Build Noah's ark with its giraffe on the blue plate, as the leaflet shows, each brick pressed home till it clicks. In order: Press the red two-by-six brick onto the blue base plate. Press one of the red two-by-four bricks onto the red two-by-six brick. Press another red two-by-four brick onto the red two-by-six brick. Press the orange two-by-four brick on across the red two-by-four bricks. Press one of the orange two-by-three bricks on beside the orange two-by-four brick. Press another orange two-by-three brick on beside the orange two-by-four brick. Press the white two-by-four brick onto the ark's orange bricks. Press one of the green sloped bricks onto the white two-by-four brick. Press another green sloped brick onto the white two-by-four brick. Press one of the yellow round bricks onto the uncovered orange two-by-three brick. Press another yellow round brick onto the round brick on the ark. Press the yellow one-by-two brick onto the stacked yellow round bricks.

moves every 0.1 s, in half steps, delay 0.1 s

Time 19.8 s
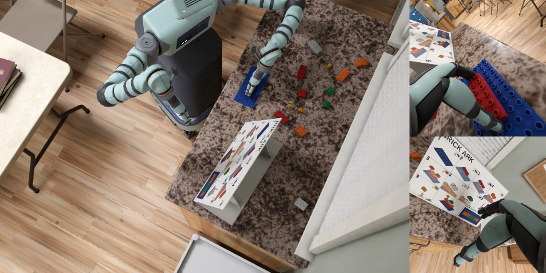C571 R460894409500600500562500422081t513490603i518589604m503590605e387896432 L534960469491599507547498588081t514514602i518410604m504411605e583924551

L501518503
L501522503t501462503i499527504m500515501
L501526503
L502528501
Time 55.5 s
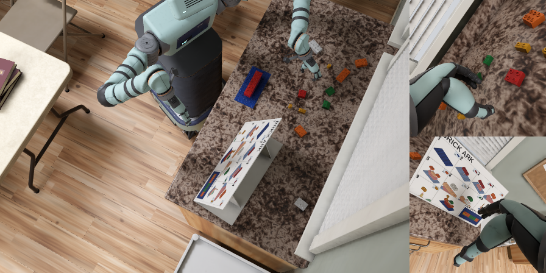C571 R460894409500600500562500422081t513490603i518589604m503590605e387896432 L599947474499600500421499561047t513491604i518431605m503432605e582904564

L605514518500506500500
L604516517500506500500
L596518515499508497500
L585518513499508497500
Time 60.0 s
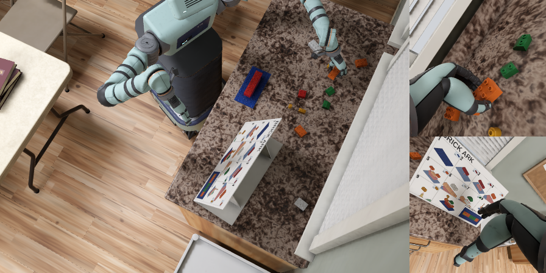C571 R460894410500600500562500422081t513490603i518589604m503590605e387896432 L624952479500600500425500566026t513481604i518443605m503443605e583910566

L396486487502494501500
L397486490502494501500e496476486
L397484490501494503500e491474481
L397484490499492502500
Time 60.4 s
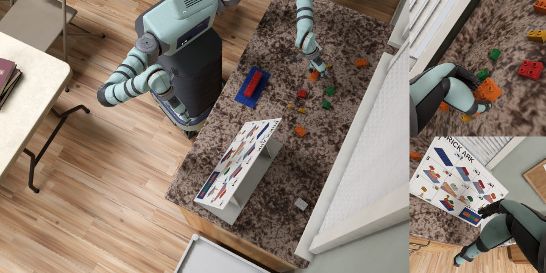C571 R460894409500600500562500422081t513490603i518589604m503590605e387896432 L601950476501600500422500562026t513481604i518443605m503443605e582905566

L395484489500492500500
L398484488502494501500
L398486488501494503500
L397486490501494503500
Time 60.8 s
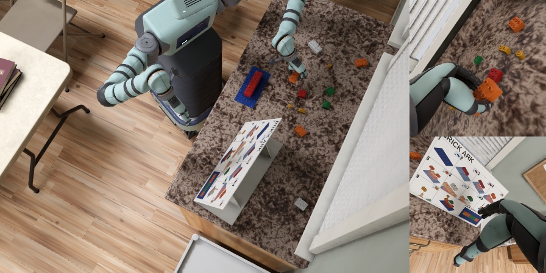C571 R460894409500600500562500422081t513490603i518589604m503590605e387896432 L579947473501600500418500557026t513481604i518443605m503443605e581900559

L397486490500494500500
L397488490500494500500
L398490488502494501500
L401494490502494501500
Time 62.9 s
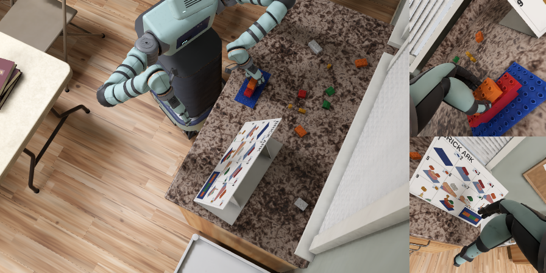C571 R460894409500600500562500422081t513490603i518589604m503590605e387896432 L535949468500600501413500549026t513481604i518443605m503443605e565887532

L499502506
L501504503
L501504503
L501506503
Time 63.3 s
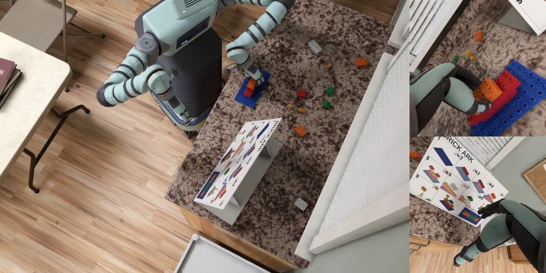C571 R460894409500600500562500422081t513490603i518589604m503590605e387896432 L535950469501600501413500549026t513481604i518443605m503443605e565887531

hold
hold
hold
L501508503t502470489i499519493m501511496
L501510503t504463484i499524490m501513494
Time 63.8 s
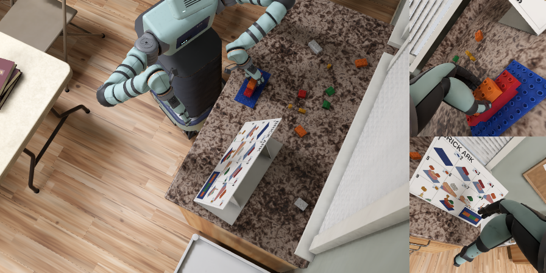C571 R460894409500600500562500422081t513490603i518589604m503590605e387896432 L535950469501600501413500549026t512481604i518443605m503443605e565887531

L500514504t504463483m501513494
L501516503t504462482i500525489m500515494
L501518503t504462483
L501520505
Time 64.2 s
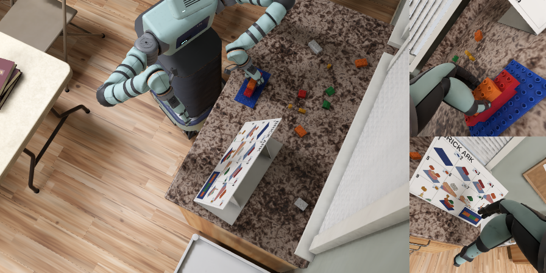C571 R460894409500600500562500422081t513490603i518589604m503590605e387896432 L535951469501600501413501549025t512481604i516443605m504443604e565887531

L501522505
L501524505
hold
hold
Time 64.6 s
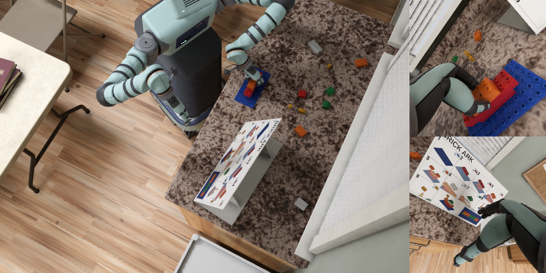C571 R460894410500600500562500422081t513490603i518589604m503590605e387896432 L535952468501600500413501549025t511481604i513443604m502443604e565888530

L503510506t505470489i503521493m501511497
L503500506t501489498i502507499m501504499
L501498505t499500500i500499500m500499500
Lt500501500i499499500
Lt500501500i499498500m500498500
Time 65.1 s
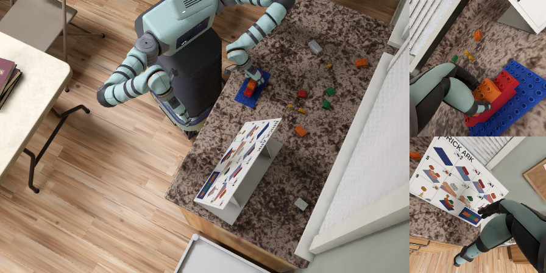C571 R460894409500600500562500422081t513490603i518589604m503590605e388896432 L535952468501600501413500549028t511483604i514443605m502443604e565887531

L500494504t500501500i499498500m500498500
L498474503t500505499i500494500m500494500
L502456504t501509499i501490500m500491500
L527452509501504498500t501506500i503492500m501492500
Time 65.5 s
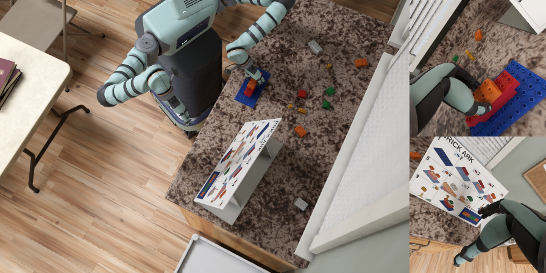C571 R460894409500600500562500422081t513490603i518589604m503590605e387896432 L535950469501600501413500549033t511485604i513439605m502439605e565886532

L555456514501510498500i504496501m501496501
L581470520504516498500t501500501
L597486525505520496500
L603498526505520496500t501499500i501500500
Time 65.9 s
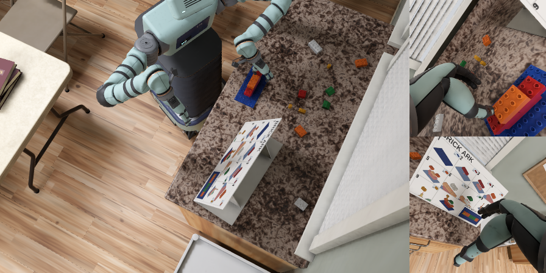C571 R460894409500600500562500422081t513490603i518589604m503590605e387895432 L546941471502600503417500555047t512491604i517431606m503432605e570886543

L602504523505520496500
L601506522505522496500
L601508525505522496500
L601512525503520495500
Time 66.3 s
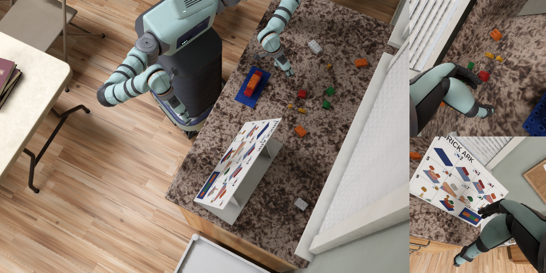C571 R460894409500600500562500422081t513490603i518589604m503590605e387896432 L569942476505600506427500568046t513490604i518432606m503432606e579896559

L601512525503520495500
L600512524504520493500
L600512524504522493500
L600514524504522493500
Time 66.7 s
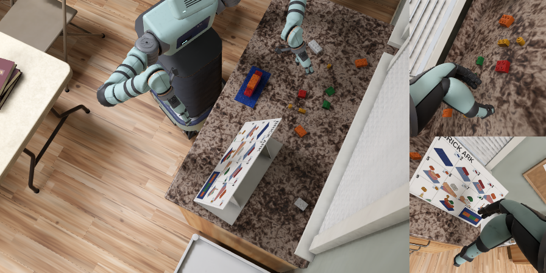C571 R460894410500600500562500422081t513490603i518589604m503590605e387896432 L592945481510599508438500579046t513490604i518432606m503432606e582902571

L598514523503520495500
L600514524503520495500
L600512524502522492500
L598514523502522492500
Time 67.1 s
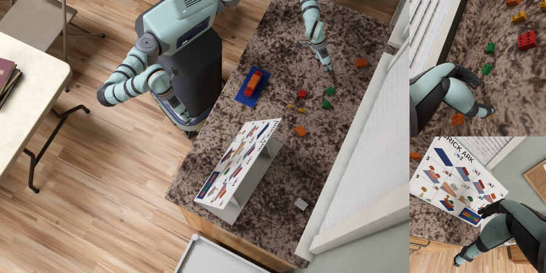C571 R460894409500600500562500422081t513490603i518589604m503590605e387896432 L615948486514599508452499588046t513490604i518432606m503432606e583907576

L598514523502520492500
L598512523501520494500
L596510522501522494500
L590510521502522492500
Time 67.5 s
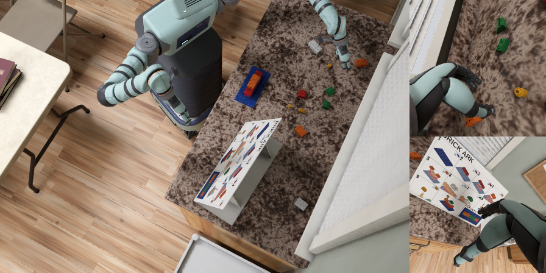C571 R460894410500600500562500422081t513490603i518589604m503590605e387896432 L638952491520598507466500594046t513490604i518432606m503432606e584913572

L580508517502520492500
L557504513501516494500
L533502508501514494500
L512498503
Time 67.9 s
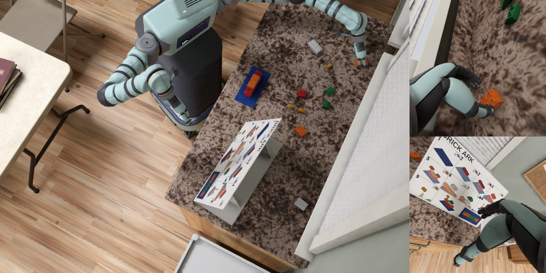C571 R460894409500600500562500422081t513490603i518589604m503590605e387896432 L656954495524597505480500598046t513490604i518432606m503432606e584918558

hold
hold
hold
hold
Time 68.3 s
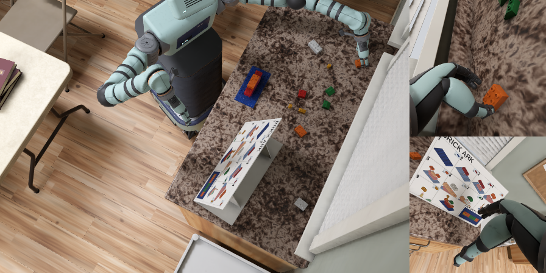C571 R460894410500600500562500422081t513490603i518589604m503590605e387895432 L658954495526596504484500599046t513490604i518432606m503432606e583919554

hold
L496510502t500495500i500505500m500505500
L496524502
L496530502t500495500i500505500m500506500
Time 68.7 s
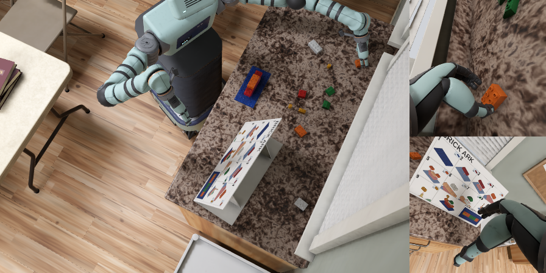C571 R460894409500600500562500422081t513490603i518589604m503590605e387895432 L659956495527596504484500599041t513488604i518434606m503434606e583919554

L496528502t500496500i500506500m500506500
L496518502t500496500i500506500m500506500
L495506501t500496500i500506500m500506500
L495500501t500496500i500506500m500506500
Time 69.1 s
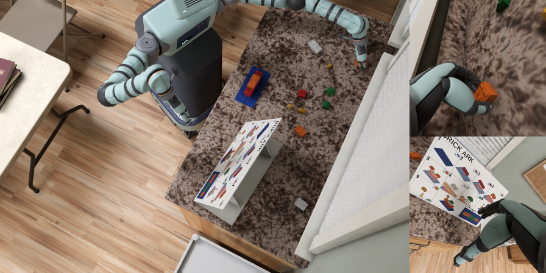C571 R460894410500600500562500422081t513490603i518589604m503590605e387896432 L659962495526596504484500599031t513484604i518440606m503441606e584922555

Lt500499500i500502500m500501500
Lt501491498i500505498m501503498
Lt501483496i500510496m501505497
L496488502t502479494i500513496m501507497
L496476502m500507498
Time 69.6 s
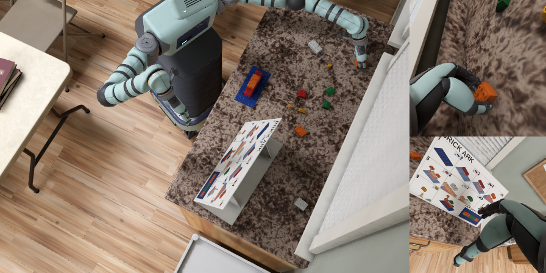C571 R460894409500600500562500422081t513490603i518589604m503590605e387896432 L658962495527596504484500599027t513483604i518443605m504443605e584923555

L496464502t502480495
L496458502i499513496m500508498
L495466501
L495480501
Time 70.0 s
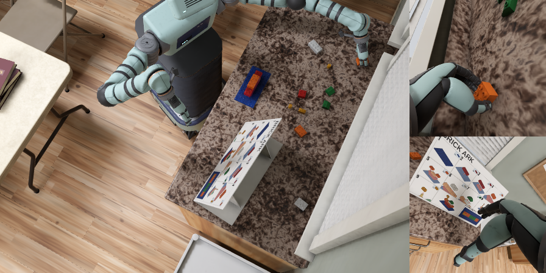C571 R460894410500600500562500422081t513490603i518589604m503590605e387895432 L659956495526596504484500599026t513482604i518443605m504443605e583920554

L496490502
hold
hold
hold
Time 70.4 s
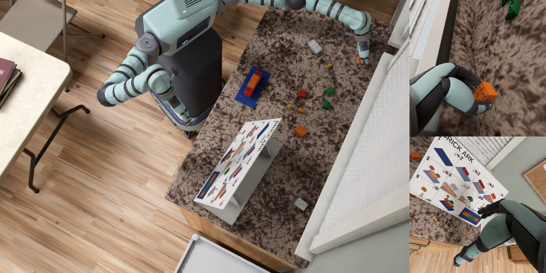C571 R460894409500600500562500422081t513490603i518589604m503590605e387896432 L659953495526596504484500599026t513482604i518443605m504443606e583918553

hold
L474494501500494500500
L448492497500488500500e512486579
L421490495500482500500
L398488491500476500500
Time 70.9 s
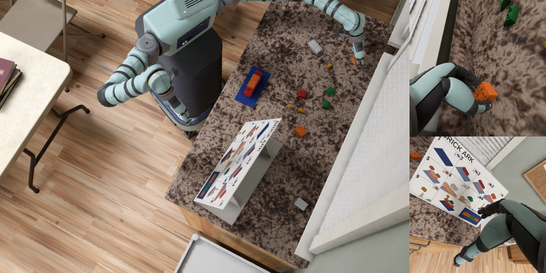C571 R460894410500600500562500422081t513490603i518589604m503590605e387896432 L652953494527596507477499597026t513482604i518443605m504443606e584917563

L388486489500476500500
L386486488499476502500
L388486489499476502500
L389484488500476500500
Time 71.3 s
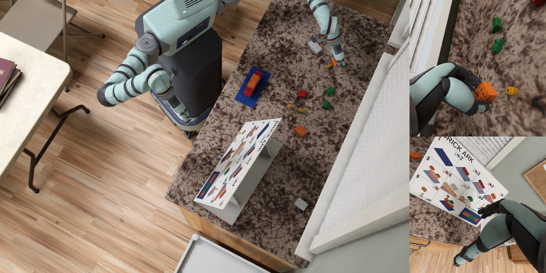C571 R460894410500600500562500422081t513490603i518589604m503590605e387896432 L627951492526596511460500592026t513482604i518443605m504443606e583910577

L389482488502476501500
L391482489501474503500
L391482489500474500500
L389482488500476500500
